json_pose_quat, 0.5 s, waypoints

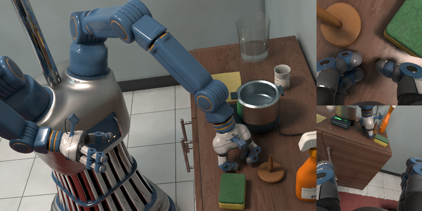R 427 -100 128, 70 64 -33, 72 -64 27, 115, tips 0 -72 116, 15 70 117, -15 70 117. L 692 163 17, 41 -2 -91, -28 -96 -10, 19, tips 0 21 108, 15 -20 109, -15 -20 109. Camera 1212 -428 940, -63 43 -65, 68 71 -18
{"right": {"position": [0.427, -0.100, 0.128], "rotation": [0.129, -0.708, -0.402, -0.566], "gripper": 0.115, "thumb": [0.000, -0.072, 0.116], "index": [0.015, 0.070, 0.117], "middle": [-0.015, 0.070, 0.117]}, "left": {"position": [0.692, 0.163, 0.017], "rotation": [0.020, -0.967, 0.147, -0.209], "gripper": 0.019, "thumb": [0.000, 0.021, 0.108], "index": [0.015, -0.020, 0.109], "middle": [-0.015, -0.020, 0.109]}}

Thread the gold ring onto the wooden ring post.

{"left": {"position": [0.655, 0.149, 0.017], "rotation": [0.019, -0.966, 0.143, -0.213], "gripper": 0.020, "thumb": [0.000, 0.022, 0.108], "index": [0.015, -0.021, 0.109], "middle": [-0.015, -0.021, 0.109]}}
